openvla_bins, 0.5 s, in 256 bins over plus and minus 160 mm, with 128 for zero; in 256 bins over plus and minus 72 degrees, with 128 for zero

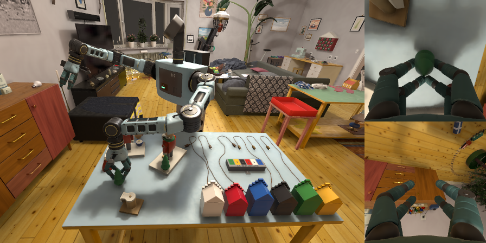R -655 -207 920, -43 88 20, 33 37 -87, 40, tips 18 -28 131, 19 28 131, -19 27 131, -19 -27 131. L -276 231 714, -4 94 34, -100 -1 -10, 24, tips 18 19 130, 19 -22 131, -19 -6 126, -19 6 126. Base. Camera 607, 5 -87 -49

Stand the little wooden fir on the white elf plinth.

128 128 128 128 128 128 90 128 128 128 128 128 128 128 128 128 128 128 128 130 87 106 128 128 128 19 128 128 128 128 128 128 128 128 128 128 128 128 128 128 128
